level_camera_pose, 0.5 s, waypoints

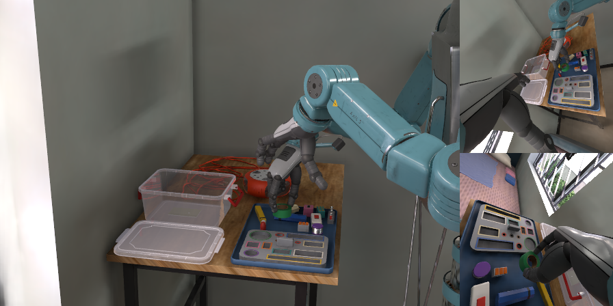R 127 529 1281, -1 100 0, -77 0 -64, 22, tips 15 21 124, 16 73 125, 6 44 64. L 118 374 1031, 0 100 0, 56 0 -83, 96, tips 15 36 106, 21 -129 107, 4 -130 108. Base. Camera 598, 0 30 95, 100 -1 0
R532632570499600500423500436022t500500500i500500500m500500500 L530593508500600500556500417096t500500500i500500500m500500500 B500500500

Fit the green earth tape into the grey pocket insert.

R526632563502600505449505414008t501515497i501486497m500501499 Lt500500501 B500499500
